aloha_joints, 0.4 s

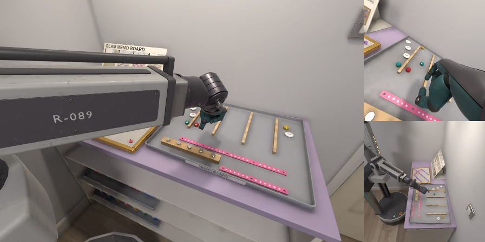R joints 26 79 19 30 -52 -38, 599 -164 80, -1 15 -99, 100 3 0, 8, tips 17 29 104, 18 67 105, 6 37 87, -9 31 79, -18 32 70. Torso joints 674. Base. Camera 124 -349 458, 69 42 -58, 51 -86 -1
[0.450, 1.372, 0.019, 0.516, -0.901, -0.661, 0.08, 0.017, 0.029, 0.104, 0.018, 0.067, 0.105, 0.006, 0.037, 0.087, -0.009, 0.031, 0.079, -0.018, 0.032, 0.070, 0.674, 0.000, 0.000, 0.000]

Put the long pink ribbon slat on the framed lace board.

[0.396, 1.379, 0.010, 0.233, -0.799, -0.186, 0.08, 0.017, 0.029, 0.104, 0.017, 0.067, 0.105, 0.007, 0.036, 0.087, -0.008, 0.032, 0.078, -0.018, 0.032, 0.071, 0.674, 0.000, 0.000, 0.000]
